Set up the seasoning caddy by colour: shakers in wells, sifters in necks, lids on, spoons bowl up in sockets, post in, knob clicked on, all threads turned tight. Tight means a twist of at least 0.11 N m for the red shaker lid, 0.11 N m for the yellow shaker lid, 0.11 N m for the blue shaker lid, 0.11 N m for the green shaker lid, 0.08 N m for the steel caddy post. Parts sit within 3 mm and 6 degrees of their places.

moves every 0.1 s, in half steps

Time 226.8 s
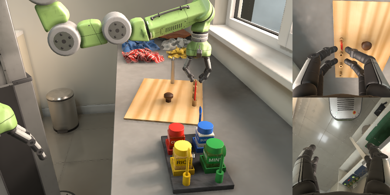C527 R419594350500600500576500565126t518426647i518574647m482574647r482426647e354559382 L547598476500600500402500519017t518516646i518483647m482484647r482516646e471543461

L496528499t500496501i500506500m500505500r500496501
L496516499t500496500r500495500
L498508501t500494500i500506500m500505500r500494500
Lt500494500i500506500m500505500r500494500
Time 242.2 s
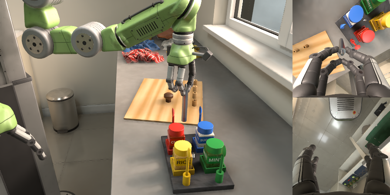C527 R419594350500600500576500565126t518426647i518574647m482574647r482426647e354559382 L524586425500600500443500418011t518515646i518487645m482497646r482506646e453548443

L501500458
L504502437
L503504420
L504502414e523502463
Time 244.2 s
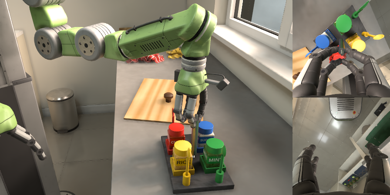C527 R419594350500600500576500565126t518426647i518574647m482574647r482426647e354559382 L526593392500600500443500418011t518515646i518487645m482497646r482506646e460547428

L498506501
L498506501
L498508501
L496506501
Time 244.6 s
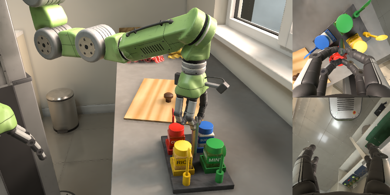C527 R419594350500600500576500565126t518426647i518574647m482574647r482426647e354559382 L527595392500600500443500418011t518514646i518487646m482497646r482506646e460548429

hold
hold
hold
L501500504500544500500t501480490i499529485m500530480r500471482
L506500509500590500500t501482491i499526487m500527483r500473484
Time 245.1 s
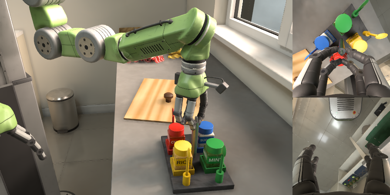C527 R419594350500600500576500565126t518426647i518574647m482574647r482426647e354559382 L527595392500600500434500425011t518514646i518487646m482497646r482506646e460548429

L511500509500608500500t500483492i499525488m500526484r500475485e516522498
Re502500499 L512500507500610500500t500485493i499524489m500524485r500476486e519524495
Re500496500 L513500503500610500500i499523489m500524486r500477487e521520492
L515500500502610499500t500486494i499522490m500523487r500478488e519506493
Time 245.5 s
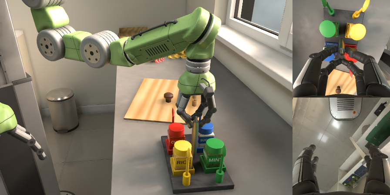C527 R419594350500600500576500565126t518426647i518574647m482574647r482426647e354558382 L530595394500600499400500495012t518514646i518487646m482497646r482507646e464553428

L512500497502610499500i499521490m500522487
L511500495500610500500r500479488
L510500491500610500500i499521491r500479489
L508500490500608500500t500487495i499521491m500522488e514498490
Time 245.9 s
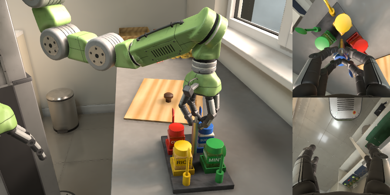C527 R419594350500600500576500565126t518426647i518574647m482574647r482426647e354558382 L533595393500600500428500569012t518514646i518486646m482497646r482507646e467554427

L505500488500610500500i499521491e510494491
L503500487500610500500t500487494e508496490
L498500486502608499500
L496500486502608499500
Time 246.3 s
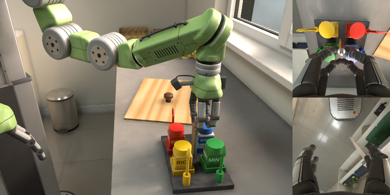C527 R419594350500600500576500565126t518426647i518574647m482574647r482426647e354558382 L535595389500600500501500600012t518514646i518486646m482497646r482507646e469553424

L492500488500610500500e502506491
L491500488500610500500e498502494
L487500491499608498500e496502495
L485500492499608498500e495502495
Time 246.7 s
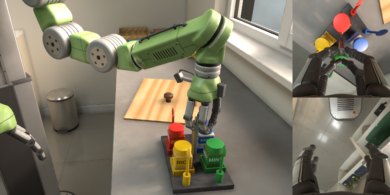C527 R419594350500600500576500565126t518426647i518574647m482574647r482426647e354558382 L533595386500600500573500568012t518514646i518486646m482497646r482507646e469554423

L484500494500608500500e493504498
L483500498500608500500e492502500
L484500500500608500500
L483500505500608500500
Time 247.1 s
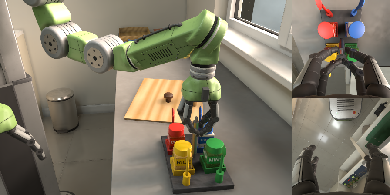C527 R419594350500600500576500565126t518426647i518574647m482574647r482426647e354558382 L530595385500600500600500494012t518514646i518486646m482497646r482507646e467555423

L483500507500608500500
L486500508500606500500
L488500509500592500500
L492500508500570500500t500490496i500516493m500516491r500484492
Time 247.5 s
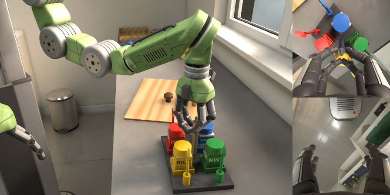C527 R419594350500600500576500565126t518426647i518574647m482574647r482426647e354558382 L527595386500600500569500427012t518514646i518486646m482497646r482507646e465558424

L495500505500540500500t500497499i500506499m500506498r500494498
L497500505500516500500t500501500i500499500m500499500r500501500
L499500502t500501500i500499500m500499500r500501500
L500500500498492501500t500502500i500498500m500499500r500501500
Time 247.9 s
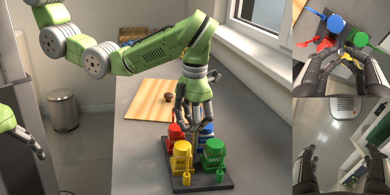C527 R419594350500600500576500565126t518426647i518574647m482574647r482426647e354558382 L526595387500600501553500416016t518516646i518484647m482495647r482509647e465559424

L503500497500452500500t500502500i500498500m500498500r500502500
L506498492500412500500t500506500i500495500m500493500r500507500
L510496491499396498500m500488500r500511500
L512498492499392498500t500502501i500498500m500487500
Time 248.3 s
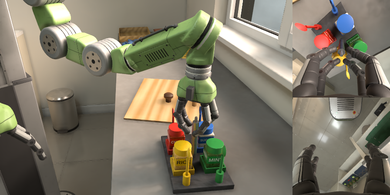C527 R419594350500600500576500565126t518426647i518574647m482574647r482426647e354558382 L528595385500600500589500455025t518521646i518480647m482489647r482514647e465556423

L514498496500392500500t500499501
L515498500500392500500
L514498505499392498500t500499500
L512498507499390498500
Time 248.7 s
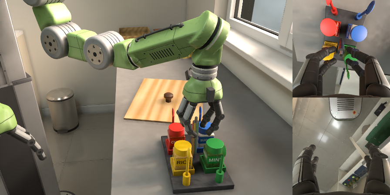C527 R419594350500600500576500565126t518426647i518574647m482574647r482426647e354558382 L532595385500600500594500534024t518520647i518480647m482480647r482520647e467551423

L511498509500390500500
L509496512500392500500
L506498515500392500500
L502498516500392500500
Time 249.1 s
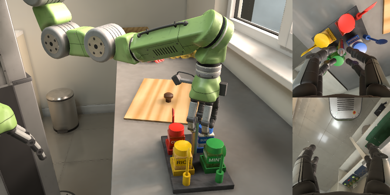C527 R419594350500600500576500565126t518426647i518574647m482574647r482426647e354558382 L534595388500600500539500592024t518520647i518480647m482480647r482520647e468546424

L498498517499392498500
L496498518499390498500
L495498518500392500500
L490498515500392500500e494498508
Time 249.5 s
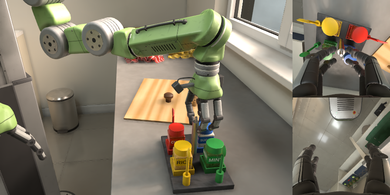C527 R419594350500600500576500565126t518426647i518574647m482574647r482426647e354558382 L534595391500600500460500592024t518520647i518480647m482480647r482520647e466542427

L487498514500392500500e491506506
L485498512500390500500e489506507
L484496509500390500500e489500505
L481498505500392500500e488502503
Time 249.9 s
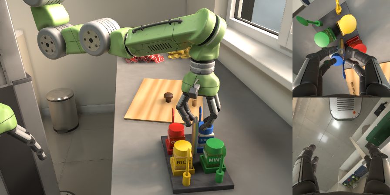C527 R419594350500600500576500565126t518426647i518574647m482574647r482426647e354558382 L532595394500600500406500534024t518520647i518480647m482480647r482520647e463543429

L480498501500392500500e488504503
L481498499500390500500t500497500i500503500m500504500r500497500
L482498495500390500500t500495500i500505500m500506500r500494500e492500500
L484498494500400500500t500495500i500505500m500506500e493506498
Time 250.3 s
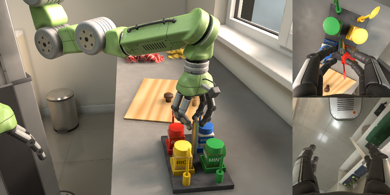C527 R419594350500600500576500565126t518426647i518574647m482574647r482426647e354558382 L528595393500600500411500454019t518518647i518482647m482482647r482518647e460543429

L491500496500438500500t500495500i500505500m500506500r500494500e498506499
L495498497500476500500t500499500i500505500m500506500r500494500
L496498501i500501500m500506500r500494500
L498496501i500500499m500507499r500494499
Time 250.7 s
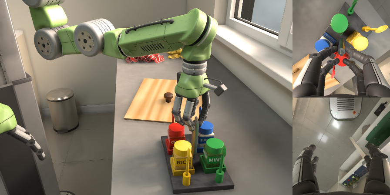C527 R419594350500600500576500565126t518426647i518574647m482574647r482426647e354558382 L527595393500600500428500431015t518516647i518484647m482489647r482511647e460544429

L498498501m500507499r500494499e504508499
L498500501t500497499i500504499m500502499r500498499
Lt500492497i500512496m500508496r500492496
Lt500487495i500519493m500516492r500484492
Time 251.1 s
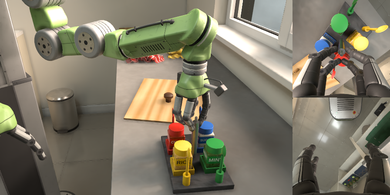C527 R419594350500600500576500565126t518426647i518574647m482574647r482426647e354559382 L527595393500600500427500431013t518515647i518486647m482494646r482507646e460545429

Lt500484493i500523490m500520489r500480490
Lr500481490
L498498501500508500500t500484493
L503498503500542500500
L508498508500582500500
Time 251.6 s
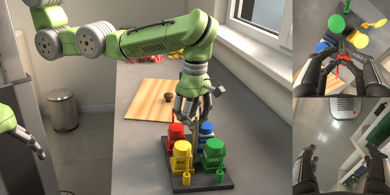C527 R419594350500600500576500565126t518426647i518574647m482574647r482426647e354559382 L528595393500600500414500448012t518514647i518486646m482495646r482506645e461545429

L512498507500600500500
L514498505500604500500
L513498501500604500500
L512498497500602500500e519522493
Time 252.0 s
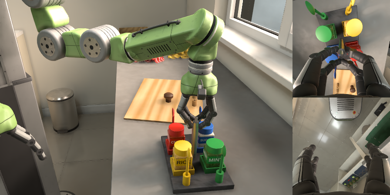C527 R419594350500600500576500565126t518426647i518574647m482574647r482426647e354559382 L531595394500600500403500523012t518514647i518486646m482495646r482506645e464548428

L511498495500604500500
L511498493498604501500
L508498490498604501500
L505498488500604500500
